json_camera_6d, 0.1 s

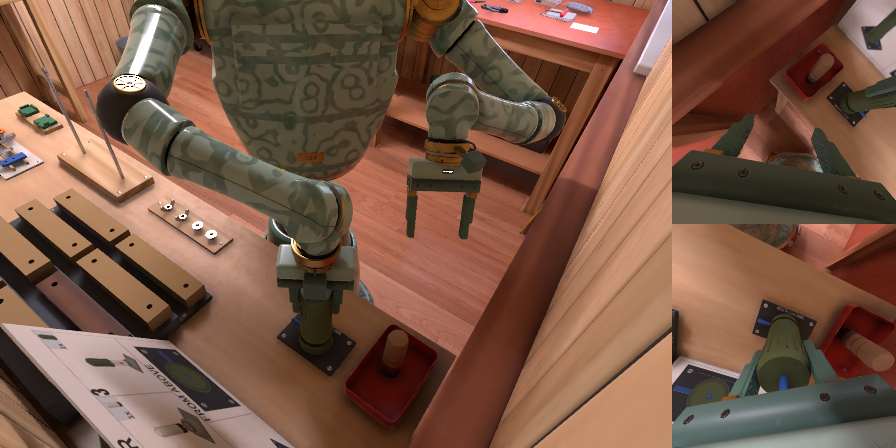R -32 131 671, -3 71 70, 100 4 1, 54. L 173 11 706, -3 95 31, -100 -3 -1, 80. Base. Camera 1531, 3 -70 -71
{"right": {"position": [-0.032, 0.131, 0.671], "rotation": [0.018, -0.705, 0.709, 0.999, 0.038, 0.011], "gripper": 0.054}, "left": {"position": [0.173, 0.011, 0.706], "rotation": [-0.003, 0.311, -0.950, -0.999, -0.031, -0.007], "gripper": 0.080}, "base": [0.000, 0.000, 0.000]}

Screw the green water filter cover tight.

{"right": {"position": [-0.033, 0.133, 0.671], "rotation": [0.463, -0.631, 0.622, 0.886, 0.350, -0.304], "gripper": 0.043}, "left": {"position": [0.173, 0.011, 0.706], "rotation": [-0.003, 0.312, -0.950, -0.999, -0.031, -0.007], "gripper": 0.080}, "base": [0.000, 0.000, 0.000]}
